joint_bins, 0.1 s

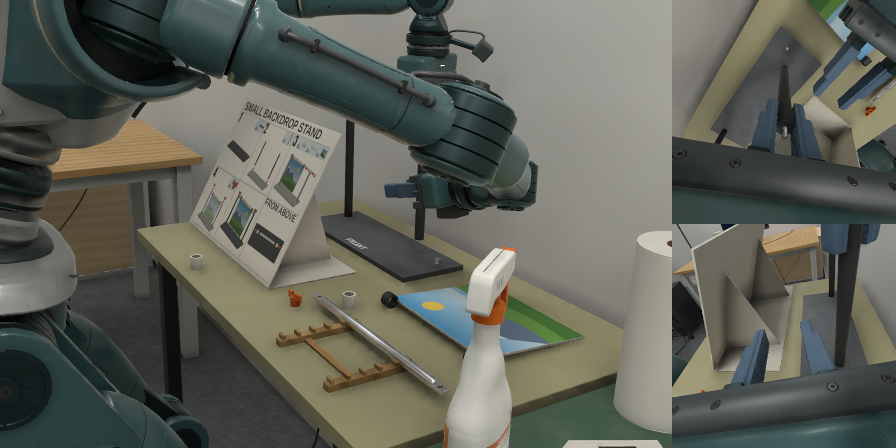R joints 65 24 -92 61 -18 57 73, 506 23 149, -16 96 -25, 99 16 0, 36. L joints 86 12 -84 61 84 -93 164, 568 62 221, 0 1 -100, -90 -43 0, 15. Torso joints 347. Base. Camera -161 -911 465, 48 82 -31, 86 -50 2

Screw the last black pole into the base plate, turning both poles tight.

128 128 128 128 128 128 128 83 127 123 128 120 127 129 126 0 128 128 128 128
